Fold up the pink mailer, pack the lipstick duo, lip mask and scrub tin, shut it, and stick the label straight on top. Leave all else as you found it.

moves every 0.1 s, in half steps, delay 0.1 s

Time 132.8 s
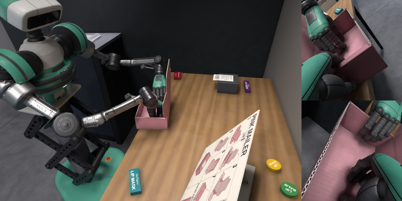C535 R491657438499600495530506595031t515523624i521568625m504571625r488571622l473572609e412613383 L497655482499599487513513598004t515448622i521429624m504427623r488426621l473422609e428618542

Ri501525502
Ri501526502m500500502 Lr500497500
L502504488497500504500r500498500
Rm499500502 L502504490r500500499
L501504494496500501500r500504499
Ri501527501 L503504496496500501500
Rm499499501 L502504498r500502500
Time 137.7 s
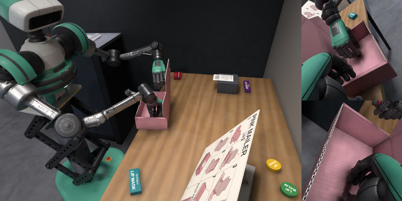C535 R491655442497600493540508591014t516534623i521562624m504564624r488566622l473567609e412614384 L498635489502598482501518598038t515479624i521427625m504426626r487427622l473425609e428614549

R498500559498534500500t499490503i500505502m500502501 L537492567465460499500
R500504551500532500500 L547494557470464498500
R499518533500522500500 L567496530480476498500
R499530514i500502500 L587500504490488500500
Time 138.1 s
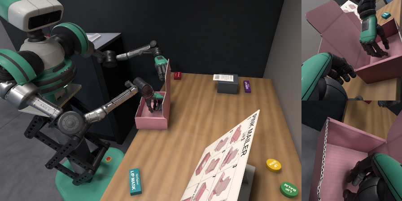C535 R490655454495600493560509579017t515532624i521564625m504564625r488566622l473567609e412616389 L507632501511592461477540589037t515479624i521427625m504427625r487427622l473425609e419617553

R500536502 L598500482498496500500
R500540498 L591502468
R497540493i500504501 L551502451
R496538491i500507503m499504502 L508502440
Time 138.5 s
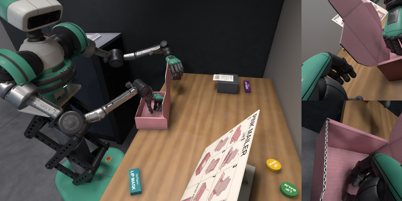C535 R491658456496600495562506578017t515529624i521559623m504561624r488566622l473567609e411617391 L525632497512590459474543587036t515479624i521427625m504427625r487427622l473425609e433613543

Ri501508503 L481504455
Ri501509504m499505503 L473504482
Ri501510504m500506503 L471504504
Ri501512504m500507503 L469502510
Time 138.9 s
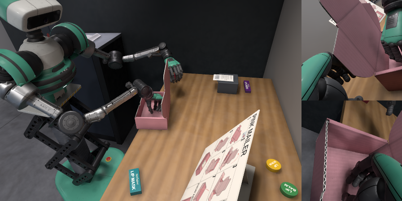C535 R491658456496600495562506578017t515528624i521559623m504561624r488566622l473567609e411617391 L520632490513591460474542587036t515479624i521427625m504427625r487427622l473425609e432615542

Ri501513504 L468502508
R494540491i501514504m499508504 L467502503
Ri501516504m499508504 L468504497i499500500
Ri501517504m499509504 L468502495
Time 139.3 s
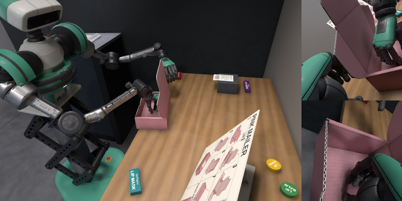C535 R491658456497600496562505578017t515529625i521559624m504562624r488566622l473567609e411617391 L513632492513591460474542587037t515479624i521427625m504427625r487427622l473425609e425618546

Ri501518504 L468502487
Ri501519504m499510504 L470502477i501500500
Ri501520504m499511504 L471502463
Ri501521504 L469502451
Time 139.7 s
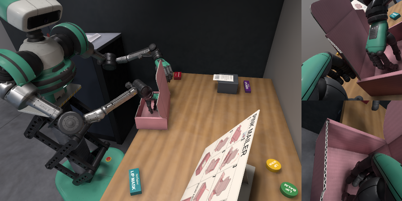C535 R491658456497600496562505578017t515529625i521559624m504562624r488566622l473567609e411617391 L506632489513591460474542587036t515479624i520429625m504427625r487427622l473425609e420620549

Ri501522504m500511504 L469500442498502502500i502498501
Ri501523504m500511504 L472502441i502497501
Ri501524504m500512504 L473504433
Ri502524504 L483504435m501497500
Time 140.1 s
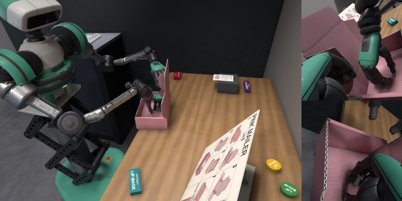C535 R491657455497600495562505578018t515529625i521560624m504564625r488566622l473567609e411617390 L499632478512590459474543586036t515479624i522427626m504429625r487428622l473425609e416623548

Ri502525503 L500504443i499500499
Rm499511504 L517504450r500497500
Ri501525503m499510504 L529504467m500501500
Ri501525503 L532504484m500501500r500499500l499498500
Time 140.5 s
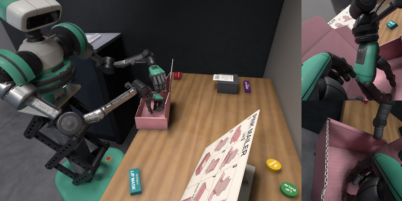C535 R490657455497600496562505578020t515529625i521562625m504565625r488566622l473567609e411618390 L498632468512591459474542587037t515479624i521427625m504427625r487427622l473427609e418624544

Ri501526503 L526504495
Lr500501500l499497500
Ri502527503
Rm499509504
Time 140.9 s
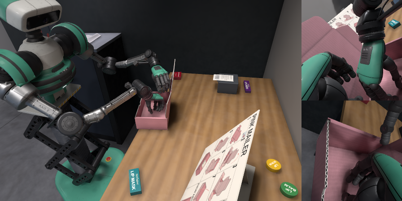C535 R490657455497600496562505578020t515529625i521562625m504566625r488566622l473567609e411618390 L502632465512591459474542587037t515479624i521427625m504428625r487426621l473426609e422624541

Ri502528502 Ll498497501
hold
Ri502529502
Rm499508504
Ll498498500
hold
Ri502529502 Ll498498499
hold
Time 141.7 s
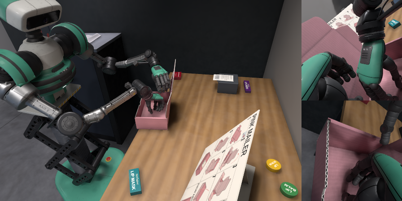C535 R490657455497600496562505579021t515529625i521563625m504566625r488566622l473567609e411618390 L502632465512591459474542587037t515479624i521427625m504428625r487427621l473424610e421624541

L507504506l498499499
L496500540l498499500
R499540496 L482492578
R499526496m499507504 L475468591l499500500
R501510496 L476444575504496503500
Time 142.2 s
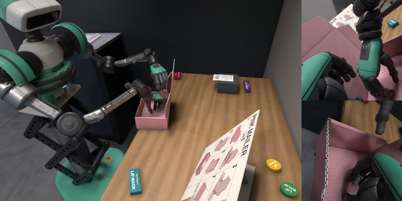C535 R490657455497600496562505579021t515529625i521564625m504566625r488566622l473567609e411618390 L499631473513591459474542587037t515479624i521427625m504428625r487427621l471423609e418623546

R504504489499492504500 L479428532511484508500l501501500
R506500479504482501500i501517500m500504502 L480424490518472514500l501501500
R509498469507472497500i500503500m500502501 L478420459523462517500
R510498461509466496500i498481500m500501500 L475420444526456520500l501501500
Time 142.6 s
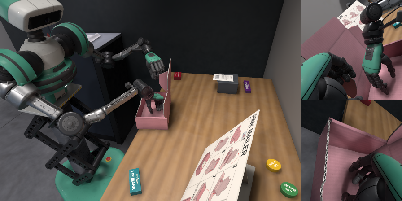C535 R491656454496600496559506581035t515529625i523589627m504569628r488566622l473567609e411617389 L495620482513593465466538586036t515479624i521427625m504428625r487427621l472424609e416618555

R510498461511464496500i498476499m500499499 L476422440526454520500
R510498463513464497500i499481498m500495497 L480424441527452518500
R512498464513466495500i500491498m500495497 L489424445525456518500
R511498466511466494500 L500424449521460515500
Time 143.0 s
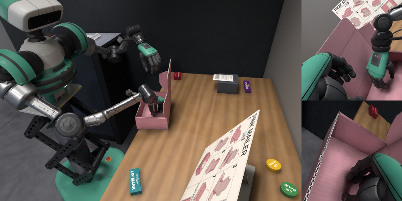C535 R493656447499600502538498592026t515529625i521570627m504570628r488566622l473567609e412615386 L490604472507599486437516576036t515479624i521427625m504428625r487427621l473425609e432607550

R507506475509474496500 L533426462514474509500
R503516486507484497500m500499500 L567432475507488504500
R501526494 L593452485
R500528498500498500500 L603476485
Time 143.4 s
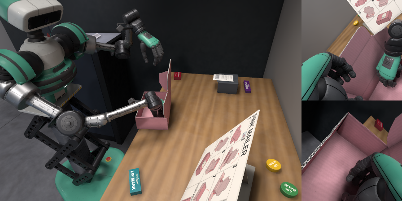C535 R495657441502599510517489598021t515529624i521565625m504565625r488566622l473567609e414613386 L495587463500600500420500560036t515479624i521427625m504428625r487427621l473425609e449595534

R498532500 L607502486
Rt498498501 L601524486
L567552492
Rt498497501 L525568499
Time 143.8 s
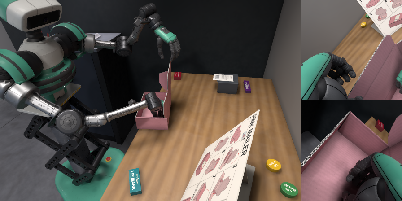C535 R495657441503599510516490598019t516531624i521565625m504565626r488566622l473567609e414612387 L515585459499600501420499560036t515479624i521427625m504428625r487427621l473425609e454588525

Rt497496501 L484556507
Rt496496501 L457526509
Rt496496502 L443502510
Rt496496502 L439496510
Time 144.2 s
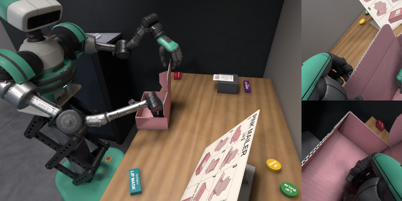C535 R495657441502599510516490598019t517530623i521565625m504565626r488566622l473567609e414612387 L513594460500600500420500560036t515479624i521427625m504428625r487427621l473425609e451595528

Rt496495502 L441502510
L441512510i500502500
Rt495494501 L445524509
L447534507i501504500
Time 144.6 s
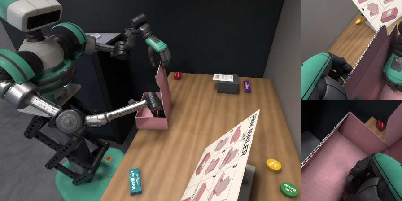C535 R495657441502599510516490598019t516530624i521565625m504565626r488566622l473567609e414612387 L500594462501600500419501559038t515479624i520424625m504428625r487427621l473425609e447599534

L458550505i501506500
L469564504i501508500
L487574501
Rt499494502 L502574498i502509499
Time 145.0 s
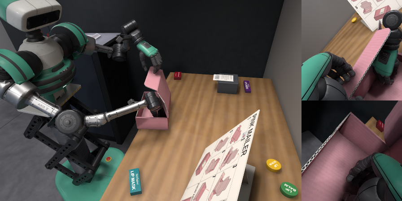C535 R494657441503599510516490598020t513530624i521565625m504565626r488566622l473567609e414612387 L490601464502600499419502559038t515479624i520423626m504428625r487427621l473425609e442604541

L508554500i501507499
Rt498493502 Li501500500r500498501
Li499496500m500499501
Rt497493501 L508510500r500497501
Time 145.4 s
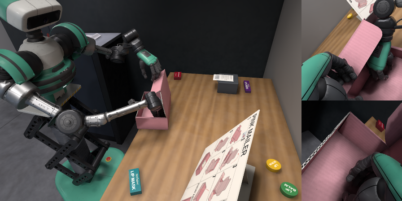C535 R495657441503599510516490598020t515530624i521565625m504565626r488566622l473567609e414612387 L490610463502600500420501560034t515479624i522432625m504428625r488429621l473425609e438607543

Rt497493501
Lr500497501
Rt497492501
Lr499496501
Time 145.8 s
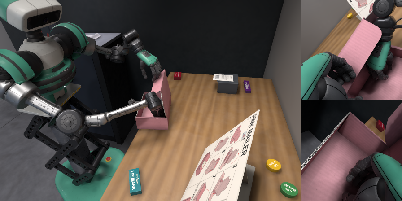C535 R495657441503599510516490598020t515529624i521565625m504565626r488566622l473567609e414612387 L490610463502600500420501560036t515479624i521428625m504428625r488428621l473425609e438607543

R504504499500500500500
hold
Rt498493502
Rt499499501
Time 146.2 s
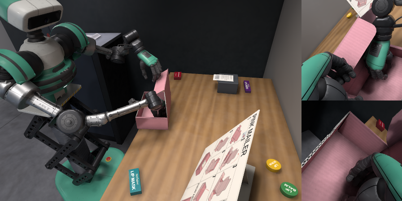C535 R495657441503600509516491598024t514526625i521565625m504565626r488566622l473567609e415612387 L490611463501600500420501560036t515479624i521428625m504428625r487427622l473425609e438607543

Rt499500500
R500506500t500501500 Lr500498501
Rt500502500
R502500500
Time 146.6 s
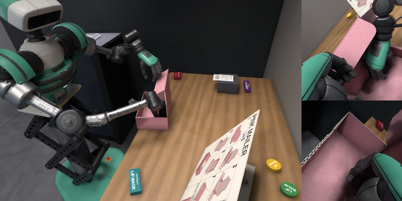C535 R495657441503600509516490598025t513525625i521565625m504565626r488566622l473567609e414612387 L490611463501600500420500560036t515479624i521428625m504428626r487426622l473425609e438607543

Rt500503499
hold
Rt501502499
hold
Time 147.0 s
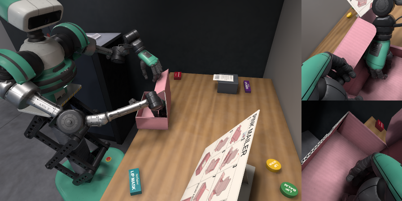C535 R495657441503599510516490598021t514528624i521565625m504565626r488566622l473567609e415612387 L490611463501600500420500560036t515479624i521428625m504428626r487427622l473425609e438607543

Rt501498500i500502500m500502500r500502500l500502500 L502500500t500498500i500501500m500503500r500502500l500503500
Rt500492500i500508500m500508500r500507500l500508500 L500480500t500495500i500504500m500505500r500505500l500505500
Rt500493500r500507500 L500454500m500505499r500506500l500505500
L506430499t500496500i500504500m500505499r500505500l500505500
R498500500 L508420500t500496500i500504500m500503500
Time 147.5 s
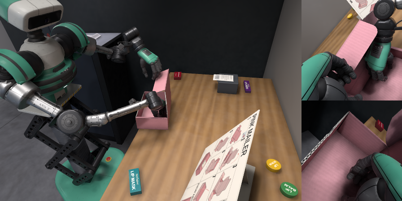C535 R495657441503599510516490598033t515523624i521571625m504571626r488571622l473574609e415612387 L490607463500600500420500560028t515475624i521431625m504432625r488432622l473429609e440606542

R490494500502502502500 L486432509t500499500i500501500m500499500
R478486497502504502500 L457458522500502500500t500493499i500503500m500501500
R461470492504512499500 L446498525502512502500t501483495i500508498m500505499
R446456485507522497500 L451532520504524503500t500501500i500499500m500499500
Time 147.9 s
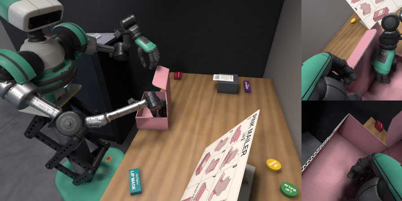C535 R494655441502599510518489598036t515522624i521573625m504573626r488573622l473575609e413613385 L487594465500600500420500560022t515471624i521434625m504434625r488434622l473433609e444601540

R445442478515526497500 L465562509505538505500t499506502i500498501m500499501
R456430474522524494500 L482578498505546505500
R471432463524524493500 L496588489505548505500t500503501
R477442452524526493500 L502590480505544505500
